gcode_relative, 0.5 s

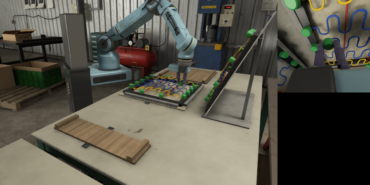R 270 -536 74, 0 0 -100, -51 86 0, 21. Base. Camera -365 -1263 375, 43 83 -36, 89 -46 0

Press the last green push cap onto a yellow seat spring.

G91 G1 X106.9 Y24.2 Z-1.0 A0.0 B0.0 C0.0 S0.0
